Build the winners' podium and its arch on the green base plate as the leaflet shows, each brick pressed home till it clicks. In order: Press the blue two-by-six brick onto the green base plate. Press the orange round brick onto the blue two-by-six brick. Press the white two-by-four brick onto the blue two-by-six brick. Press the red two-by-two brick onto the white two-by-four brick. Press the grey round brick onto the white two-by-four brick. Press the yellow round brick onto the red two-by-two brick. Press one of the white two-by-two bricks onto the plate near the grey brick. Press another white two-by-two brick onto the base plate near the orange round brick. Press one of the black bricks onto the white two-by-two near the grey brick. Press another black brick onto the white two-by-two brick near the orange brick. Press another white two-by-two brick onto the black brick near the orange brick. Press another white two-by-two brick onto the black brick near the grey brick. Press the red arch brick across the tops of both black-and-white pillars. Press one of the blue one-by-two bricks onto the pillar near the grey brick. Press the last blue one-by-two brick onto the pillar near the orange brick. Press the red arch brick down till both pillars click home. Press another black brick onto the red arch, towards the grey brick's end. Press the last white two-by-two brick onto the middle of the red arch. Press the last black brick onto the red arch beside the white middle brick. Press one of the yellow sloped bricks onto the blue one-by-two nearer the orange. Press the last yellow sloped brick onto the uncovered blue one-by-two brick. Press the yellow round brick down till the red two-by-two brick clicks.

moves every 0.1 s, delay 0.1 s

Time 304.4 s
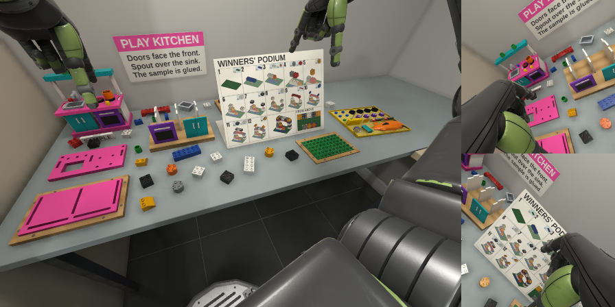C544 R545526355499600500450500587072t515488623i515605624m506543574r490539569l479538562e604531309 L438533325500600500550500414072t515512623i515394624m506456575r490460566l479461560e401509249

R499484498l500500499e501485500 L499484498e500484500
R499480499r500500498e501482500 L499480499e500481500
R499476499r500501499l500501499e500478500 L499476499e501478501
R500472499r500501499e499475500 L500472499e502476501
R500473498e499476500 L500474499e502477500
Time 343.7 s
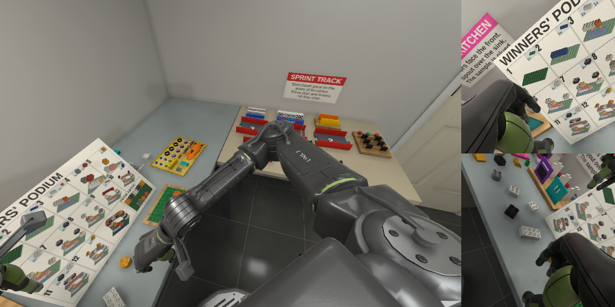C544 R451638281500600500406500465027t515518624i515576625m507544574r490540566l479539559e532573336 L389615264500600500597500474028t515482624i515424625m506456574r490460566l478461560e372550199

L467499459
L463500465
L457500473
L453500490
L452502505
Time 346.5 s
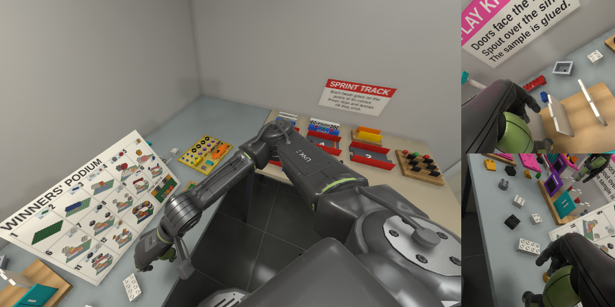C544 R451638282500600500406500465027t515518624i515576625m507544574r490540566l479539559e535573335 L350628252500600500597500474028t515482624i515424625m506456574r490460566l478461560e378555174

B520499572
B519499570
B517499563
B514499555
B512499544
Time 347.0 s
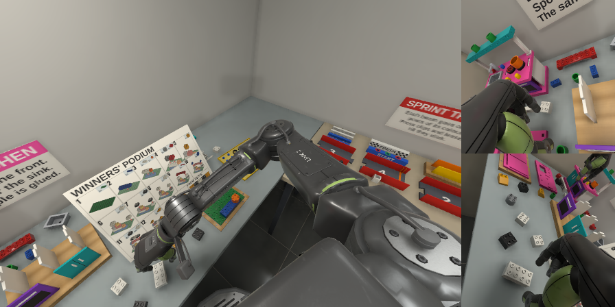C544 R451638281500600500406500465027t515518624i515576625m507544574r490540566l479539559e535573335 L350628251500600500597500474028t515482624i515424625m506456574r490460566l478461560e379555173

B509500532
B505500518
hold
hold
hold
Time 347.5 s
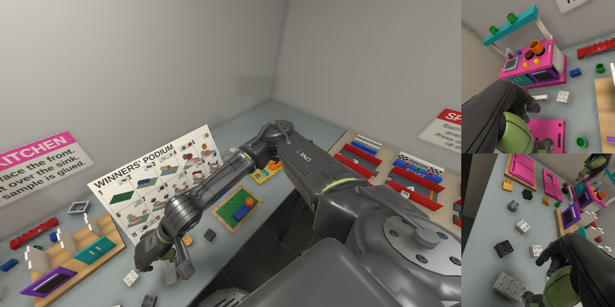C544 R451638281500600500406500465027t515518624i515576625m507544574r490540566l479539559e533573336 L350628251500600500597500474028t515482624i515424625m506456574r490460566l478461560e380555171

hold
hold
hold
hold
hold
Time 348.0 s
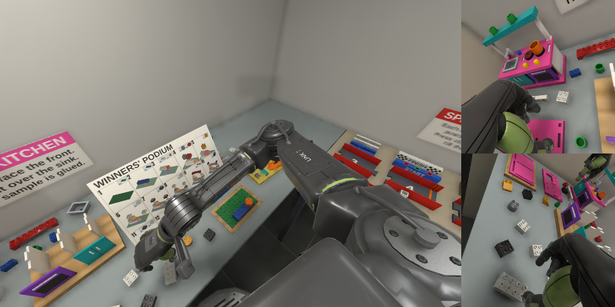C544 R451638282500600500406500465027t515518624i515576625m507544574r490540566l479539559e532573337 L350628251500600500597500474028t515482624i515424625m506456574r490460566l478461560e379555172

R503513499 L491501495500499500500
R504526499 L478504491500498500500
R504530499 L467507487500496500500
R503525499 L460509484500495500500
R502515499 L457510483501496500500
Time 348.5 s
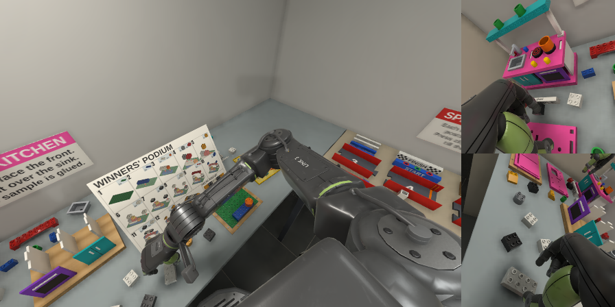C544 R452648281500600500406500465027t515518624i515576625m507544574r490540566l479539559e533579335 L338631247500600500598500478028t515482624i515424625m506456574r490460566l478461560e380556171

L457510483501496501500
L457509482500495501500
R502499500500501500500 L457510482500495501500
L457511483501495501500
L458513484500495501500
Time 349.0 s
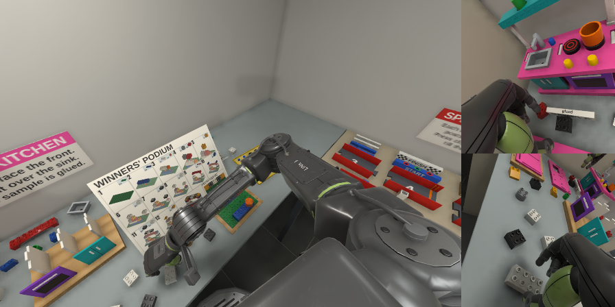C544 R452651281500600500406500466027t515518624i515576625m507544574r490540566l479539559e534582334 L314638237500600500599500487028t515482624i515424625m506456574r490460566l478461560e378556175

L463517485500496501500e490504527
R501499500 L470521488500496501500
L482521493
L495520497
L501511499
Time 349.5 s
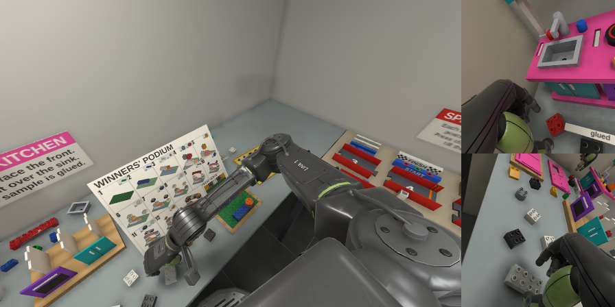C544 R452651281500600500406500466027t515518624i515576625m507544574r490540566l479539559e534582334 L298649231500600500600500493028t515482624i515424625m506456574r490460566l478461560e374559188

hold
hold
hold
R500511500 L498500501500499500500
R499522501t501507499i501493499m500500499r500500499 L495502503
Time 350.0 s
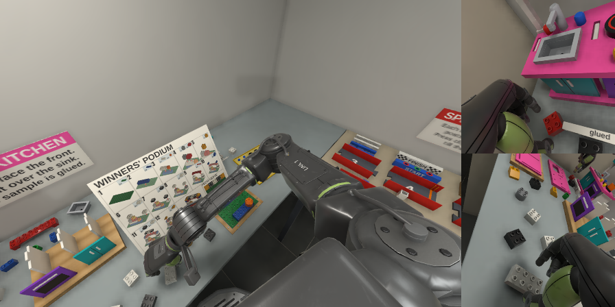C544 R452652282500600500406500466027t515518624i515576625m507544574r490540566l479539559e534582334 L298651231500600500600500493028t515482624i515424625m506456574r490460566l478461560e374561190

R499519501t500504500i500496500m499500500r499500500 L496501503
R500511500t500504501i500497501 L499499501
Rt499502501i499498501m500500501r500500501 L502498500
Rt500503500i500496500
Rt500505500i500494500
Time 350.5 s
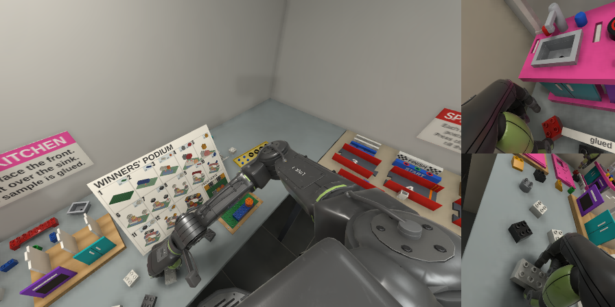C544 R452659282500600500406500466019t515523625i515571626m506544574r490540566l479539559e534587332 L296652232500600500600500494028t515482624i515424625m506456574r490460566l478461560e373562193

Rt500505500i500494500
Rt500505499i500494499
Rt502520494i503480493m500500497r500500497l500500498
R501500500t504533487i506467486
Rt504538484i506464483m500500497r500500497l501500497
Rt504539483i507463482m500500497r500500497
